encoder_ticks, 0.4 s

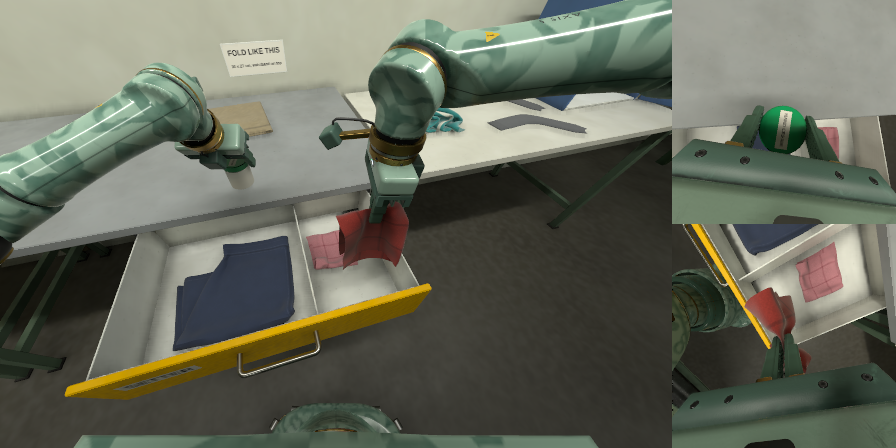R joints 127 26 -107 109 -95 90 -42, 446 -69 986, -1 6 -100, 100 5 -1, 4. L joints 85 45 -64 108 87 -107 -90, 611 223 980, 57 1 -82, 2 -100 0, 55. Torso joints 248. Base. Head 0 50. Camera 182 0 1278, 64 0 -77, 0 -100 0
3489,2343,836,3291,962,3068,1574,4,3017,2562,1321,3278,3041,833,1026,55,248,0,0,2048,2048,2621

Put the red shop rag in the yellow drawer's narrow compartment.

3459,2273,853,3301,952,3034,1528,6,3017,2562,1321,3279,3041,833,1026,50,248,0,0,2048,2049,2620
